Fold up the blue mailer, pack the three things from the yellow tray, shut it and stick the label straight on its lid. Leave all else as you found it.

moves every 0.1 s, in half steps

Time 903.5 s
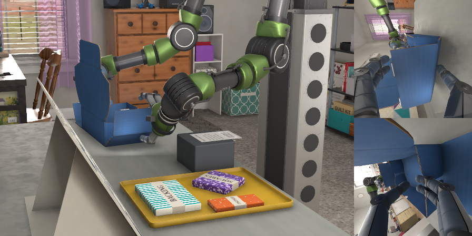C513 R440589683523556421483583554012t500485646i512514647m488514647e504542749 L477588626454516587495598480098t500558645i512444647m488444647e565545639

L486460529520502510500t500499500
L483470534t500493501i500504500m500504500
L482482540
L482500540494500498500i500504500m500504500
L483516539485498498500t500494500i500504500m500504500
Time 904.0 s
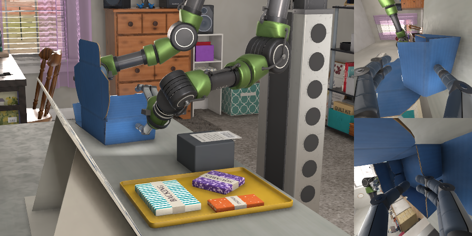C513 R440589683523557421483582554012t500485646i512514647m488514647e504542749 L474584632454511588492598484089t500553646i512447647m488447647e565545641

L486520534472496492500t500493500i500505500m500505500
L489518529463494488500t500492500i500506500m500506500
L491512525457492485500t500491500i500508500m500508500
L492510524453492485500t500491499i500509500m500509500
L492510521453490485500t500490499i500510500m500510500
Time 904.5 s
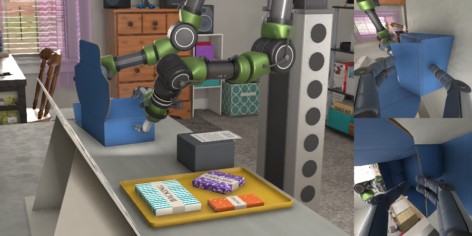C513 R440589683523557421483582554012t500485646i512514647m488514647e504542749 L472587637452538580502591458068t500542645i512457647m488457647e570546646

L492512521453490485500t500488498i500511499m500511499
L493512519453490485500t500502500i500500499m500500499
L491514518454490483500t500502501i500499500m500499500
L492514516454490483500t500504501
L493516515454488483500t500500501i500500501m500500501
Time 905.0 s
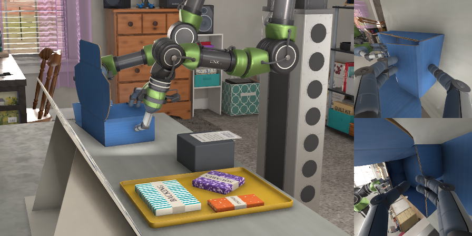C513 R440589683523556421483583554012t500485646i512514647m488514647e504542749 L470591639454566560515572432063t500541645i512460646m488461646e573547650

L493514512453488485500t500493500i500505500m500505500
L494514510453486485500
L495514508453486485500t500494499
L494516506455486486500t500494499i500506499m500504499
L495518504455488486500t500494499i500506499m500504499
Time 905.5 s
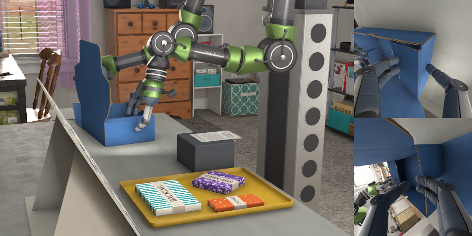C513 R440589683523557421483582554012t500485646i512514647m488514647e504542749 L469594640458585531529545416052t500534645i512464646m488466646e573547652

L495518504457488485500i500506500m500504500
L496518502461488487500t500496500i500506500m500503500
L497516501463488488500t500496500i500506500m500503500
Ri500514503 L498516499468490491500t500496500m500503500
L501514498471490494500t500496500i500505500m500504500
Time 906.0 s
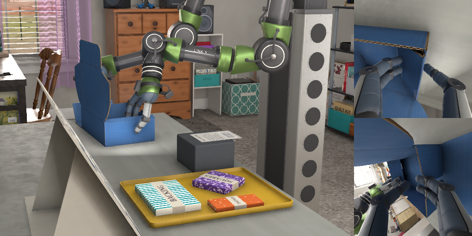C513 R440589683523556421483583554012t500485646i512514647m488514647e504542749 L469597640464593505538519410042t500529645i512470646m488471646e569546653

L502512497476492497500t500496500
L503510495482494498500i500504500m500503500
L503508492t500496500i500504500m500503500
L504510490i500504500m500503500
L506512487498500503500t500496499i500504500m500503500
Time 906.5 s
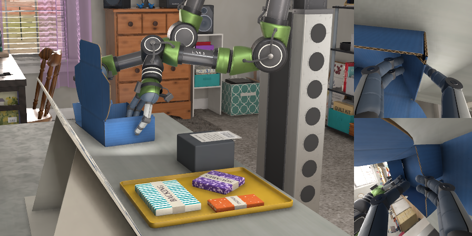C513 R440589683523556421483583554012t500485646i512514647m488514647e504542749 L469599639465593495541510410033t500525645i512473646m488475646e568546653

L508514484499502509500i500505500m500503500
L509514486501502513500t500497500m500503500
L506512490502504515500t500497500i500505500
L506512494503504514500t500497500i500507499m500504500
Ri500513503 L505514496504504512500t500497499m500504499
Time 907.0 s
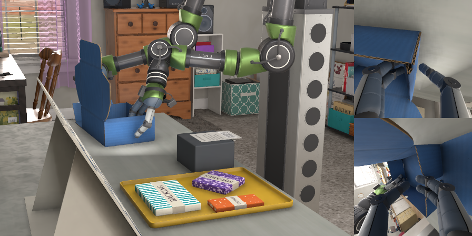C513 R440589683523556421483583554012t500485646i512514647m488514647e504542749 L470601637457590496538515409028t500520644i512473647m488477646e573547653

L505516496505504510500t500497499i500508498m500505499
L504516498504504509500t500497499
Lt500497499i500508498m500505499
Lt500495498i500510498m500507498
Lt500495498i500511498m500508498
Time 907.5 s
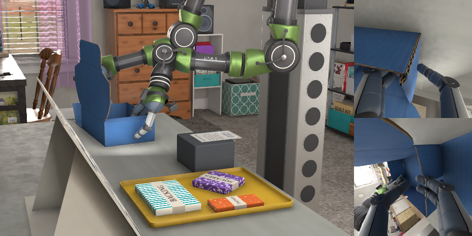C513 R440589683523556421483583554012t500485646i512514647m488514647e504542749 L470603637452588499536519408021t500516643i512476646m488479646e576547653

Lt500495499i500511498m500508498
Lt500494499i500511498m500508498
Lt500493498i500511498m500509498
Lt500492497i500512497m500510497
Lt500492497i500513497m500511497
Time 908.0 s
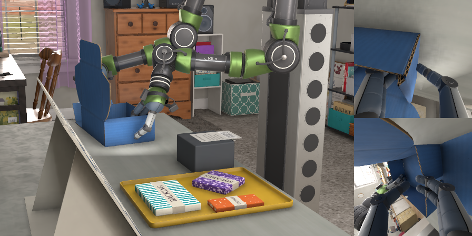C513 R440589683523556421483583554012t500485646i512514647m488514647e504542749 L470603637452588499536519408017t500514642i512479646m488481645e577547653

Lt500491497m500511497
Lt500490496i500513496m500511496
Lt500489496i500513496m500512496
Lt500488496i500514496m500512496
Lt500488495i500514495m500513495
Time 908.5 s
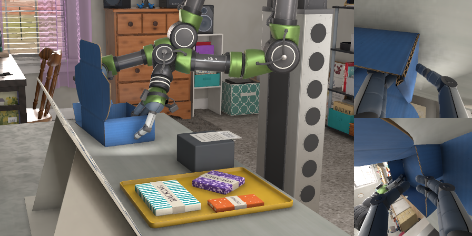C513 R440589683523557421483583554012t500485646i512514647m488514647e504542749 L470603637452588499536518408013t500512642i512482646m488484645e577547653

Lt500487494i500515495m500514495
R509512494
R514508485 Lt500486494i500516495m500515495
R518502476 Lt500485493i500516494
R520488472 Lt500484493i500516494m500515494
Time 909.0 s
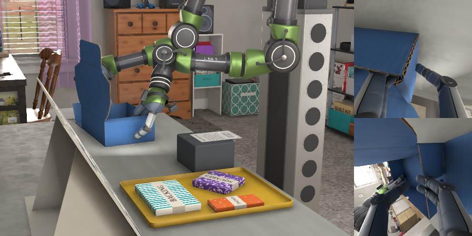C513 R441589682523557421483582554012t500485646i512515647m488515647e505543748 L470604637453588499536518408010t500512642i512484646m488485645e577547653

R521470473t500494500i500518502m500519502 Lt500483492i500517493m500516493
R523446474t500486500i500526500m500527500
R526428478500498507500t500478500i500531497m500532496 Lt500482492i500518493m500517493
R528428485509490531500t500474500i500520497m500526496
R531444489517480556500t500472500i500516498m500517498 Lt500482491i500519492m500519492
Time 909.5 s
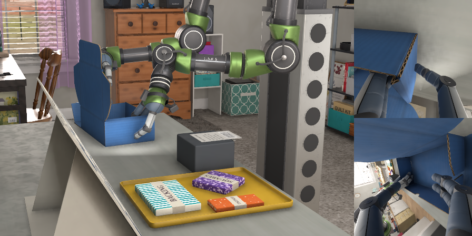C513 R445579677522558422480581555065t500465646i512547647m488548646e512544748 L470604637453588499536518408007t500510642i512485646m488486645e577547653

R527464484522472573500t500472500i500515500m500514500 Lt500481490i500520491m500520491
R522480476522466582500t500476499i500516500m500512501
R516490470521460584500t500485499 Lt500480490i500521491m500520491
R513496468519454583500 Lt500479489i500521490m500521490
R509500468517450582500 L501502498
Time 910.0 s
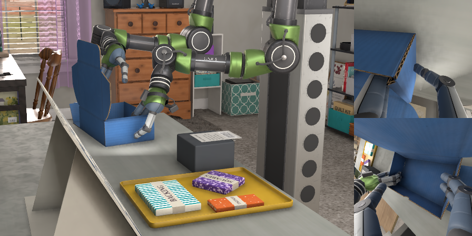C513 R448575672500577436426543552114t500434646i512565647m488565647e517545747 L470604637453588499536518408003t500508641i512487645m488488645e577547653

R509502468515446581500 L501504498t500479488i500522489m500522489
R509504468514442580500 L503506499
R509506468512442578500 L502506501
R506506468510442577500 L502508501
R506508468509440576500
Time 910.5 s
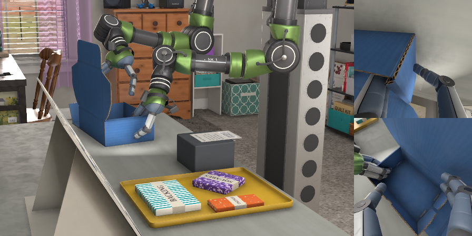C513 R449576666481577439402491519115t500434646i512565646m488565647e517545745 L470604636452588499536518408002t500507641i512487645m488488645e577547653

R505508470507438575500 L502508501
R505508470509434572500 Li500523489m500523489
R504506472510432570500
R502506471512428567500
R502508471516426562500
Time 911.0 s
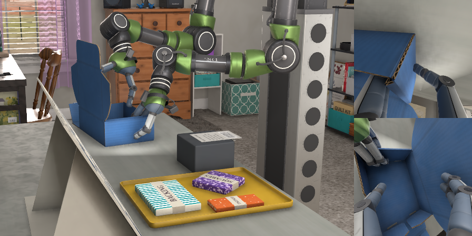C513 R449578660475569433420446474114t500434646i512565646m488565647e518545743 L470604636452588499536518408002t500507641i512487645m488488645e577547653

R502508471518424558500
R501510472523422554500
R499510471526420552500
R499512471530418547500m500502499
R499512471535418541500
